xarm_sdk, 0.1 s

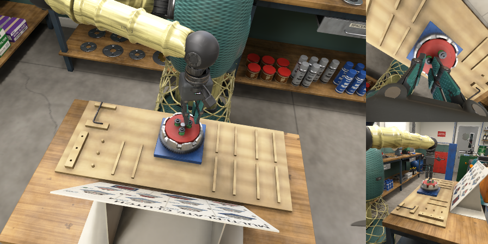R 641 53 134, 0 0 -100, 41 -91 0, 18. Camera 1171 104 752, -62 -8 -78, -23 97 8
arm.set_servo_cartesian([641.5, 53.4, 134.3, 180.0, -0.2, 24.4])
arm.set_gripper_position(137)

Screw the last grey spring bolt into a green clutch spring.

arm.set_servo_cartesian([641.7, 53.5, 133.0, 180.0, -0.2, 24.7])
